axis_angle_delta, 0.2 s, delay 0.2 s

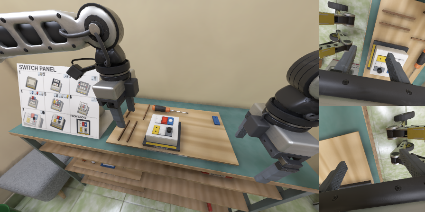R 306 -193 943, 0 0 -100, -100 2 0, 107. L 340 150 993, 0 -1 -100, 100 -2 0, 60. Base. Camera 125 15 1207, 78 13 -61, 17 -99 0

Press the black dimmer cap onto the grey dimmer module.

right position: 0.0 0.0 0.0; rotation: -0.11 -0.93 -0.36 0.1
left position: -1.3 2.6 -0.9; rotation: 0.99 0.17 0.00 0.5
base: 0.0 0.0 0.0
